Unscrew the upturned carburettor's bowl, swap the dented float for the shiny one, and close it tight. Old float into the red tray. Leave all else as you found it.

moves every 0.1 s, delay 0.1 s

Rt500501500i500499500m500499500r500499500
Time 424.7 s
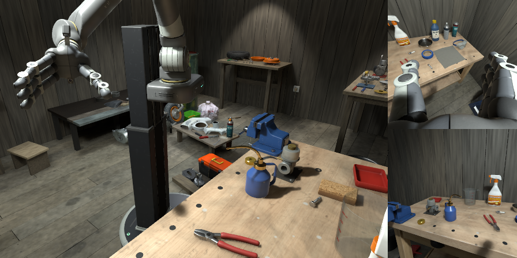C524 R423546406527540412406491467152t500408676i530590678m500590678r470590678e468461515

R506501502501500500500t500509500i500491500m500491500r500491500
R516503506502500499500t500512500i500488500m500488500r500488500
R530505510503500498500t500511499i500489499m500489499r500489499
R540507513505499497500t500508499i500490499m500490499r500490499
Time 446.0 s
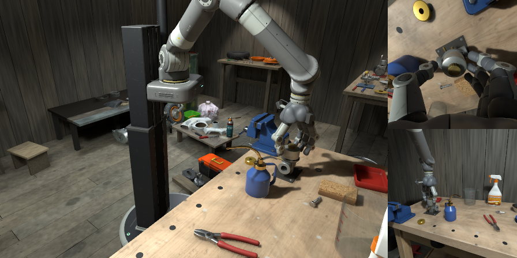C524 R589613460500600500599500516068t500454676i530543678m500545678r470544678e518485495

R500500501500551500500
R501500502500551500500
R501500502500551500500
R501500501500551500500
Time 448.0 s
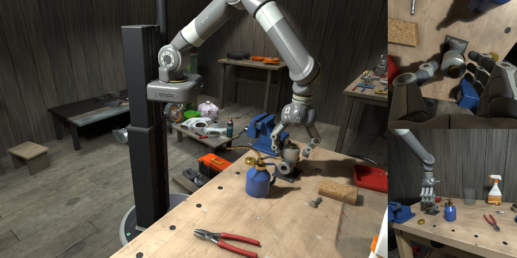C524 R590614460500600500421500561068t500454676i530543678m500545678r470544678e544485523

R499500499500547500500
R500500500500529500500
R500500500500510500500
R499499500500501500500
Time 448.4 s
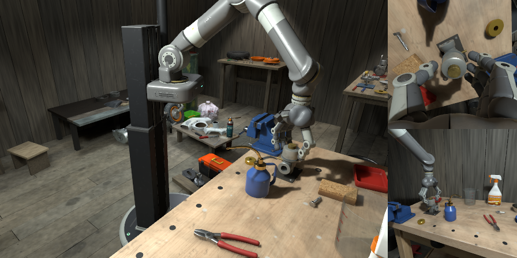C524 R590614460500600500465500594068t500454676i530543678m500545678r470544678e547486527

hold
Rt500504500i500496501m500496500r500496500
Rt500512500i500488501m500488500r500488500e504503503
R500500500500499500500t500512500i500488500m500488500r500488500
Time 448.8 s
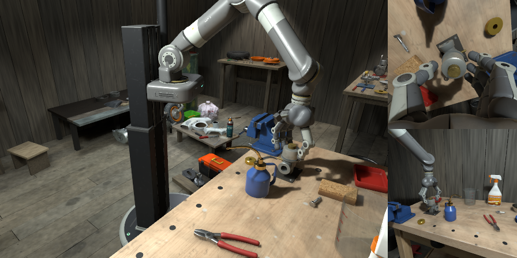C524 R590614460500600500465500594064t500455676i530542678m500543678r470542678e548487528

Rt500502500i500500499m500499500r500500499e505503504
R500500498500499500500t500506498i500500499m500496499r500500499
R500501499500496500500t500516495i500496498m500490497r500496498e504503504
R500501499500492500500t500524492i500489498m500485497r500489498e504503505
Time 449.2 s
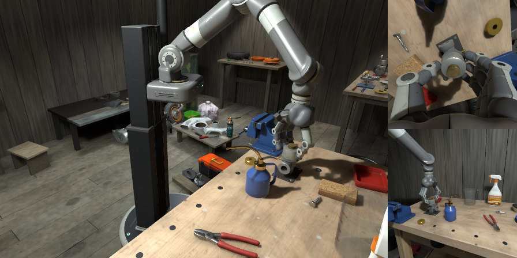C524 R590614460500600500463500593055t500463676i530536678m500541679r470536677e550488530

R500500500500483500500t500521493i500491498m500484497
R500499501500472500500t500525492i500489498m500477496r500489498
R499499502500459500500m500476495
R499499502499450500500
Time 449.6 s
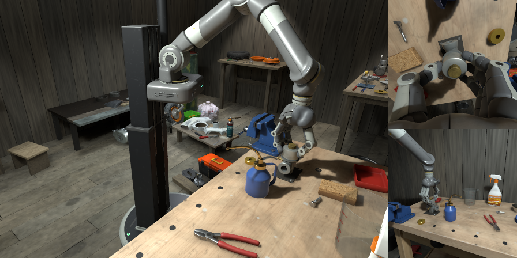C524 R591614460500600501434499575052t500466675i530527676m500541678r470527676e548487527

R499499502500447500500t500524493i500494499r500494499
R499499501500446500500t500523493i500495499m500478496
R499499501500446499500t500522493i500496499r500495499
R498499501500446499500t500521494m500479496
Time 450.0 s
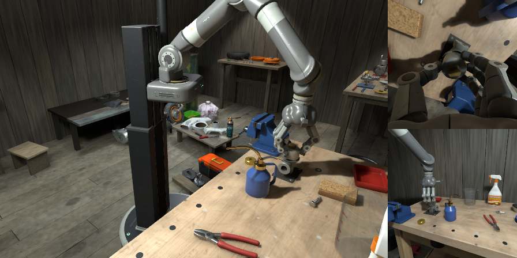C524 R591614461499600500400499504052t500466675i530526676m500541678r470527676e542484521

R498500501500445500500t500520494i500497499r500496499
R498500500500446500500m500480496
R497499500500446500500
R497499500500446500500t500519494
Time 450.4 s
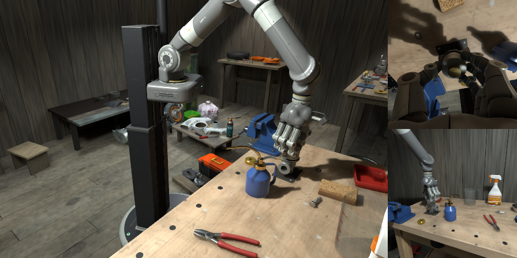C524 R591614462499600500430499429052t500465675i530526676m500541678r470527676e537482516

R497500499501446500500
R497500499501446500500e483499481
R497499498500446499500
R498499498500446499500
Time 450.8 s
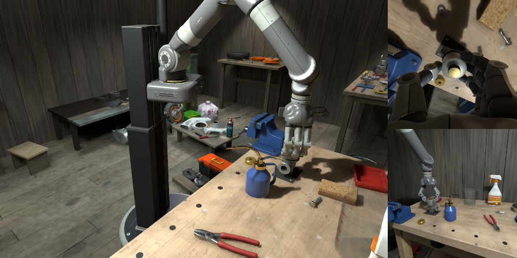C524 R590614462500600500505500400052t500465675i530526676m500541678r470527676e530481509

R498500497500446500500
R498499497500446500500
R499499497500446500500
R499499497500446500500
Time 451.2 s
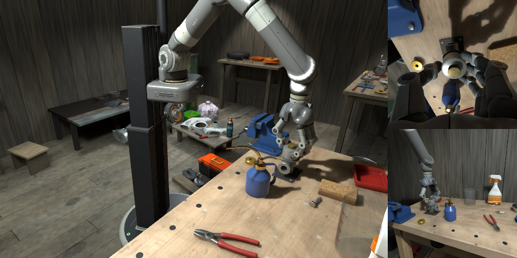C524 R589614462500600499577499436052t500465675i530526676m500541678r470527676e525482503

R500498497500446500500
R500498497500446500500
R501498497500446500500
R501498497500446500500e487507484
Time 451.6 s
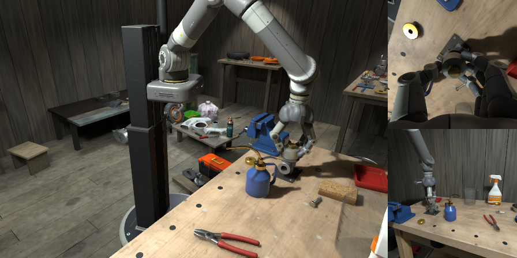C524 R589614461501600500599500514052t500466675i530526676m500541678r470527677e520484497

R501497498500447500500
R501497498500448500500
R502497499500449500500
R502497499500449500500
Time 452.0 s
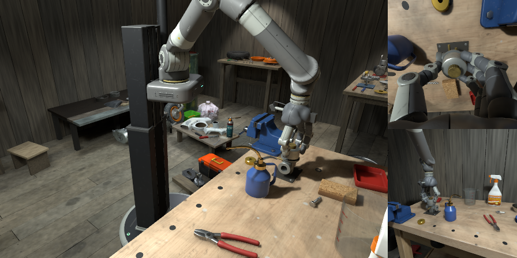C524 R589614460500600501558499582052t500466675i530527676m500541678r470527677e515487491

R502497500499449500500
R501496500499450500500
R501496500500449500500e489508488
R501497501500449500500e481517478
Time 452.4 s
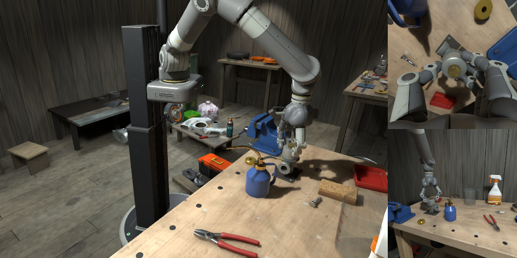C524 R590613460500600500483500599052t500466675i530527676m500541678r470527677e511490486

R500500501500463500500e482518479
R500500500500485500500
R500500501500497500500
hold
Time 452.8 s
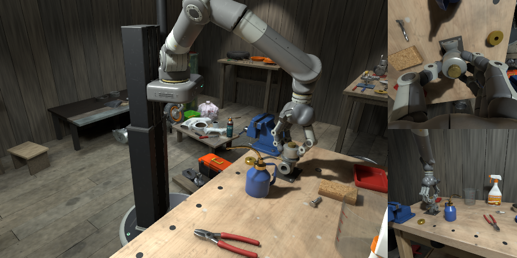C524 R590613460500600500443500582052t500466675i530527676m500541678r470527677e507494481

hold
R500496500t500518495
R500491501
R501483501500502500500
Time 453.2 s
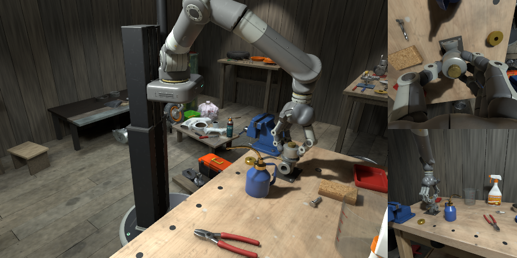C524 R590612460500600500443500582052t500466675i530527676m500541678r470527677e507493482

R502476502500506500500
R511479509500517500500
R523489520500532500500
R530498525500540500500e525500511
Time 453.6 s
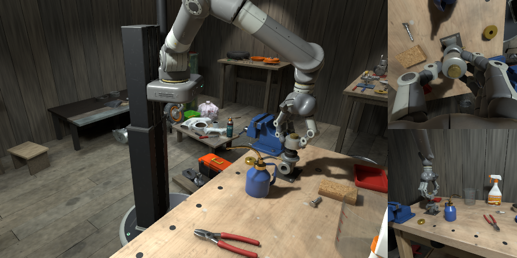C524 R593603463500600500460500592052t500466675i530527676m500541678r470527677e510489486

R529503524500542500500
R525506522500543500500
R524507521500544500500
R523511521500545500500
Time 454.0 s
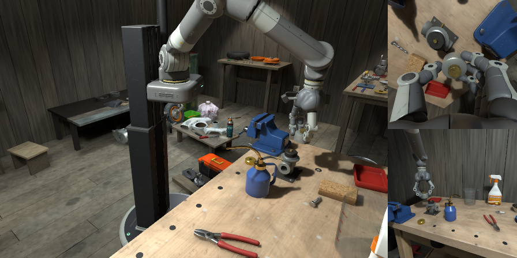C524 R606605474500600500524500597052t500466675i530527676m500541678r470527677e522490492

R522515519500545500500
R519519516500545499500e522510508
R516524514500544499500e520512506
R512530510500543499500e521513506
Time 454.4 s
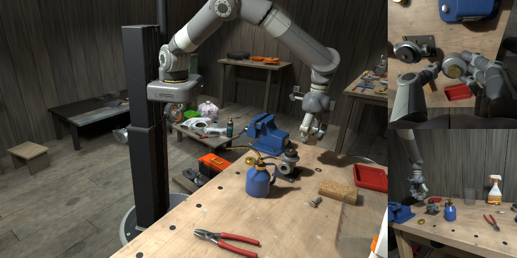C524 R615613482500600500581500559052t500466675i530527676m500541678r470527677e532494496

R508535506500543500500e520514505
R503534503500536500500e516515502
R500528501500526499500
R499520500500515499500
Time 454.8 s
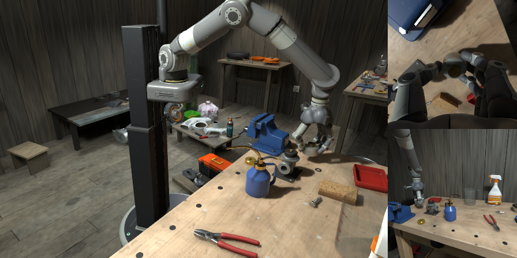C524 R618628484499600500600501504052t500466675i530527676m500541678r470527677e540501498

R499515500t500518496i500496499r500495498
R500509500500501500500
hold
hold
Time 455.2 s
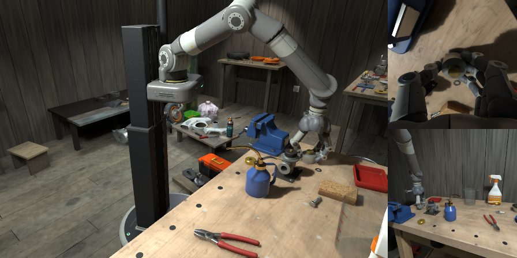C524 R618633484500600500600500494052t500465675i530526676m500541678r470527676e541503498

R500501500t500517495i500497499m500481497
Rr500496499
Rt500513498i500502501m500484498r500501501
Rt500499503i500519507m500500503r500518507
Rt500469507i500556504m500519504r500556503
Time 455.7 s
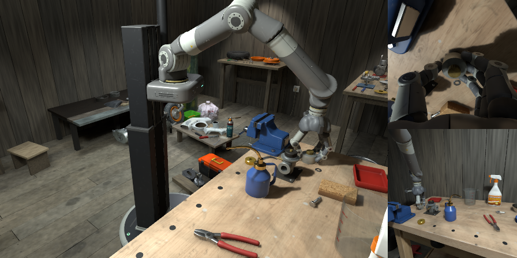C524 R618633484500600500600500494054t500465676i530531679m500542679r470531679e541503498

R500502500500500500500t500450503i500583486m500541501r500583486
Rt500448497i500567481m500544497r500567481
Ri500536483
Ri500516489m500513496r500516489
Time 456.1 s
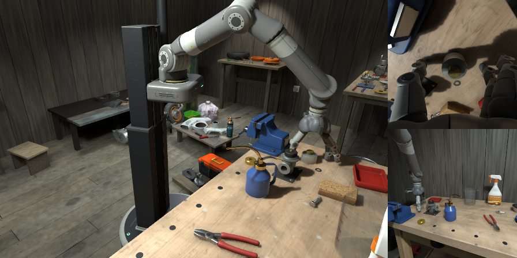C524 R618633484500600500600500494148t500415679i530612667m500586680r470612667e541503498

Rt500494497i500513490r500511491
Rt500496498i500510493r500509493
R500494500t500505499i500506495m500492500r500506495
R500484500t500511499m500488500
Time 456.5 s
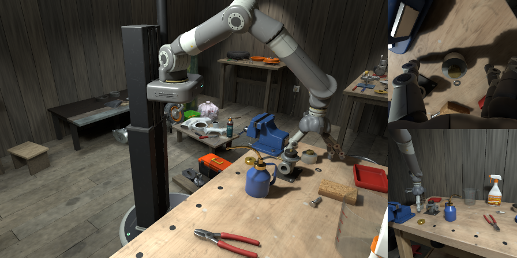C524 R618632484500600500600500494152t500410676i530624658m500588678r470623658e541503498

R498475500499508499500m500488500
R496470499497523497500t500509499m500489499
R493470496497536495500t500507500m500489500
R490474494497542494500t500507500m500489500
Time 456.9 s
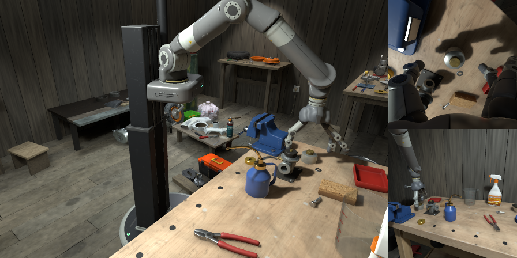C524 R616620483504600496593495463125t500423676i530622660m500572678r470624657e537492503

R488480491497544494500t500507500m500488500e489474519
R487484490497545493500t500507500m500488500e491477520
R486487490497545492500t500508500m500488500e493478523
R485488490497545491500t500508500m500488500e496481524
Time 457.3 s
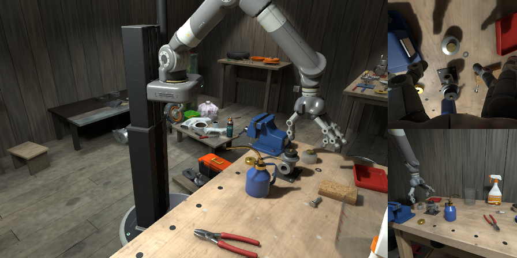C524 R611613479510599487546484413103t500431676i530622660m500557678r470624657e533481513

R485490490497544491500t500509500m500488500
R484492489497544490500t500509500m500488500
R484492489497544489500t500509500m500495500
R485492489497544489500t500510500m500495500
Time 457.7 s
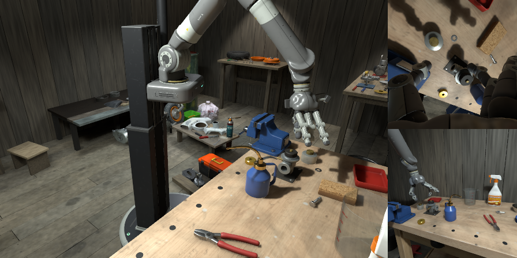C524 R604608473512596475478478405081t500440676i530622660m500544678r470624657e532474524

R484493489497544488500t500510500
R483494488497543487500t500509500
R482493486496543486500m500499500e505496525
R481492485496542486500t500506499i500501499m500488498r500499502e506498525
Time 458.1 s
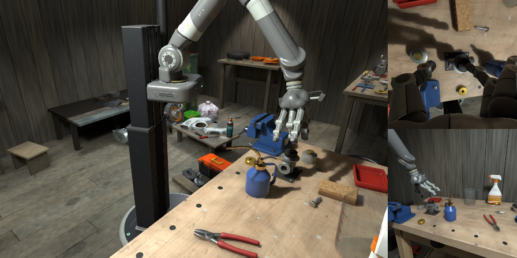C524 R596605467511592463420486442069t500450676i530622660m500542678r470624657e534471536

R481494486496537487500t500503500i500503497m500499500r500501500
R484498488497528490500t500505500m500502500
R489501492498518494500i500505496
R496502496498508497500
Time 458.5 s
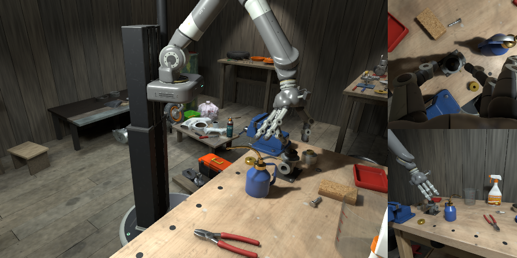C524 R589604462507590456402500483062t500455676i530622660m500541678r470625656e537472543

R500502499i500503497
R500502501
hold
hold
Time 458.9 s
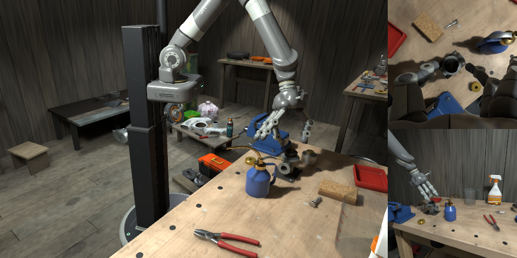C524 R589604462507589455401500484062t500456676i530625657m500541678r470625657e538472545

hold
R500508500
R500517500
R500521500
R500519500
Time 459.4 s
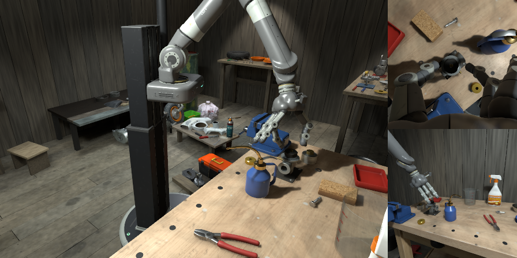C524 R589609462507589455401500484062t500456676i530625657m500541678r470625657e542476544

R499514500
R499511500
R500506500
hold
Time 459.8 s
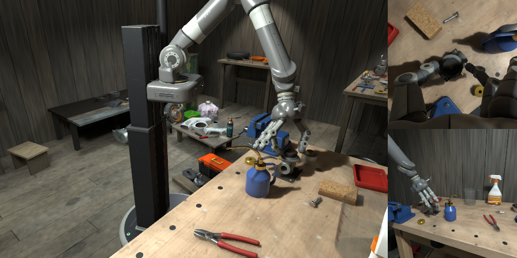C524 R589616462507589455401500484062t500456676i530625657m500541678r470625657e545479544

hold
hold
Rt500509499m500492500
Rt500512499m500488500
Rt500512500m500488500
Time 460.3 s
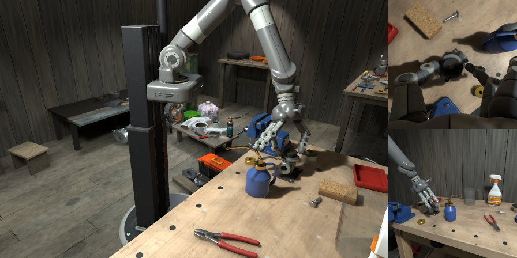C524 R589616462507589455401500484055t500460676i530625657m500538678r470625657e545479544

Rt500501500m500499500
Rt500503499i500497502m500496499r500498502
Rt500506498i500493506m500491497r500495505
Rt500510498i500493506m500487497r500491508
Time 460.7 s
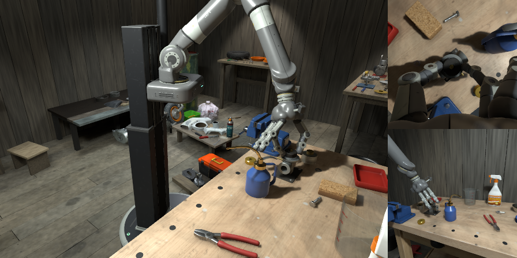C524 R589616462507589455401500484040t500466675i530622659m500530677r470623658e545479544

Ri500492506r500491507
Ri500492506r500492506
Ri500492506m500489497r500492506
Ri500492505r500492505
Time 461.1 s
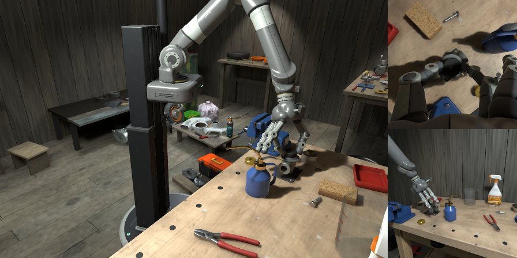C524 R589616462507589455401500484039t500467675i530612666m500529677r470613667e545479544

Ri500492505r500492505
Ri500492505
R499497500i500492505r500494504
R499492500i500492504r500494503
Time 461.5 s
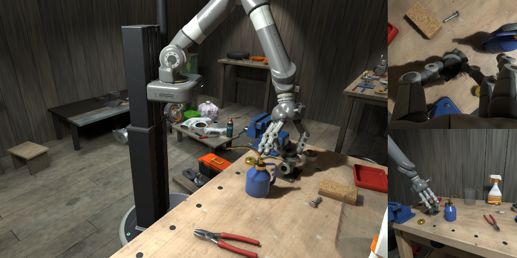C524 R589615462507589455401500484039t500467675i530603673m500529677r470605672e545478544

R500484500
R501477500500498500500i500496502r500498501
R510472498500494500500i500497501r500497501
R525470495500489501500
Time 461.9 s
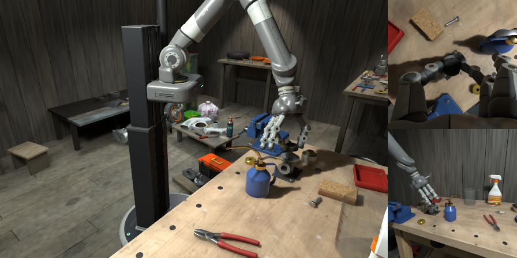C524 R591606462509589455402500480039t500467675i530597676m500529677r470600674e539473544

R536475492500485501500
R541482491500483500500r500497501
R541487491499483500500
R538491492499483500500
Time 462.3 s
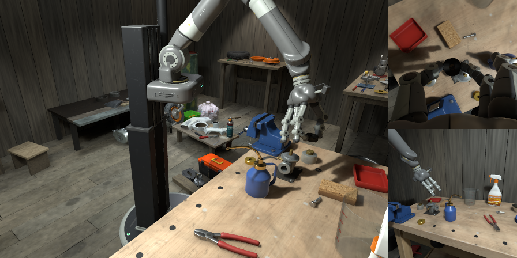C524 R608597458519589458410498457039t500467675i530595676m500529677r470595676e537473537

R537494493500482500500
R536494492500482499500
R535495492499482499500
R534495493499482499500
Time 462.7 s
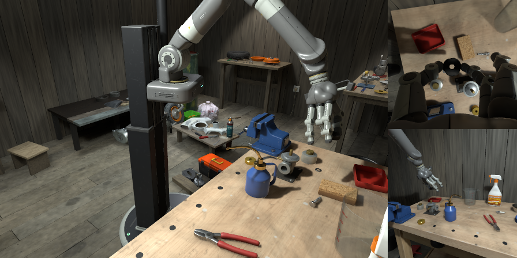C524 R625594455529588464425497434039t500467675i530595676m500529677r470595676e537477526

R534496493500482499500
R534497492500482499500
R535499492499482499500
R535502493499482499500
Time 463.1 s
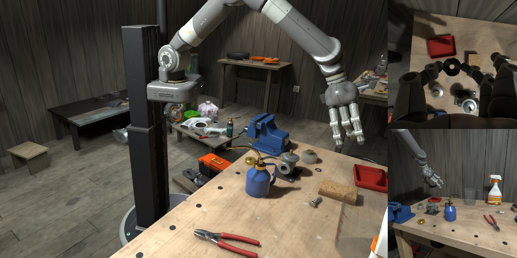C524 R641593452538588472446497416039t500467675i530595676m500529677r470595676e539485514

R535507493500483499500
R534512492500483499500
R528522493500482499500
R519533495499482499500
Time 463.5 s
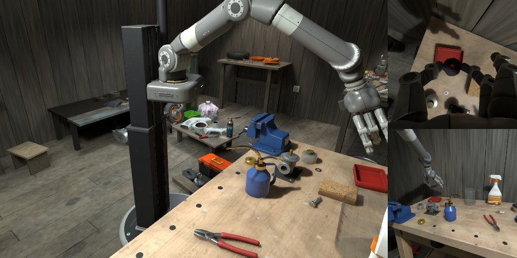C524 R655598449544588483471496404039t500467675i530595676m500529677r470595676e543500503

R510542497499483499500
R504546499500484499500e496538472
R500543499500487499500e495533477
R499533499500492499500
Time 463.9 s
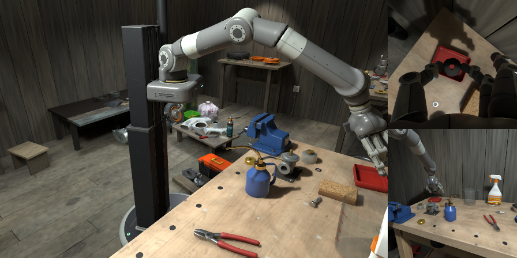C524 R658617448547588494494496400039t500467675i530595676m500529677r470595676e544516492

R499520502500496499500
R500509502500498499500
hold
hold
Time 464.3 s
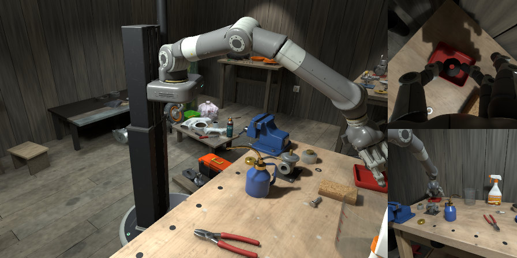C524 R658622449549587496499496400039t500467675i530595676m500529677r470595676e544520490

hold
R501508500
R502517500
R502521500
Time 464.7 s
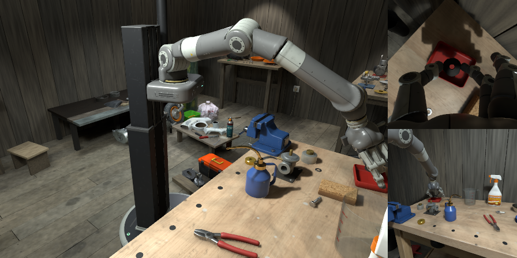C524 R658626449549587496499496400039t500467675i530595676m500529677r470595676e545523490

R502519499
R502515499
R502511500
R501506500
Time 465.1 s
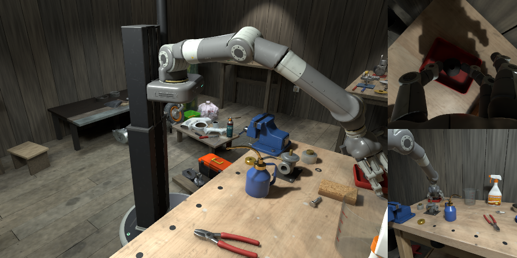C524 R660633448549587496499496400039t500467675i530595676m500529677r470595676e546528490

hold
hold
Rt500505499m500493499
R500500500t500501500m500498500
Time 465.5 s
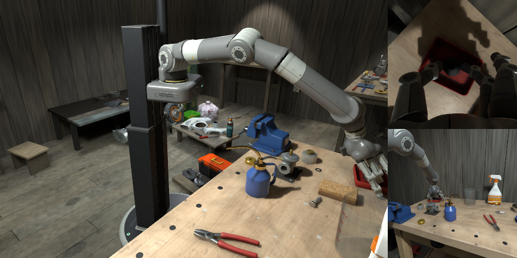C524 R659633448549587496499496400039t500467675i530595676m500529677r470595676e546529489

Rt500499500m500501500
R500500500500501500500t500497500m500502500
Rt500496500m500503499
R500499501t500494500i500504498m500505500r500504498
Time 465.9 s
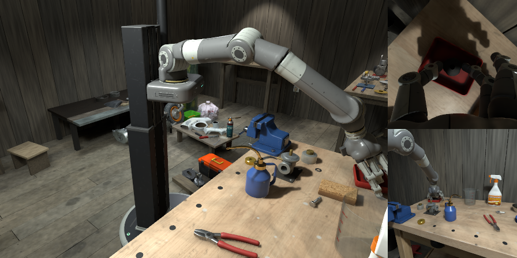C524 R659633448549587495498496400044t500465676i530595676m500532678r470595676e546528490

R500495500t500492500i500515492m500506500r500515492
R500489500499499500500t500494500i500517491r500520489
R500480500t500497500i500516490m500503500r500519488
R500472500500500500500i500514490r500515489
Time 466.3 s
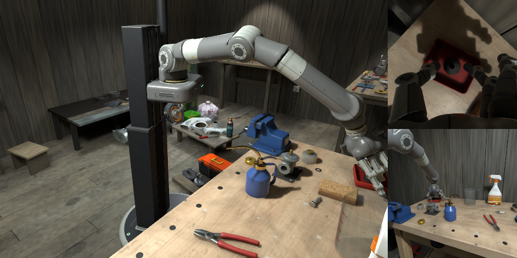C524 R659629448549587495498495400056t500459675i530611667m500538678r470614666e546525490

R500463500501503501500i500512491r500510492
R500454500501505501500i500509493
R499449502500506501500i500505496r500503497
R493450503500506501500r500502498e491466510
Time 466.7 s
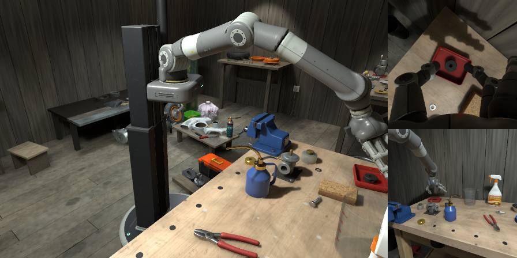C524 R659609448548588492492496400056t500459675i530623658m500538678r470623658e544512494

R480459507501507501500e483459510
R466470511501508502500e476453513
R457481514501508502500e473453515
R452491516501508501500e473458516
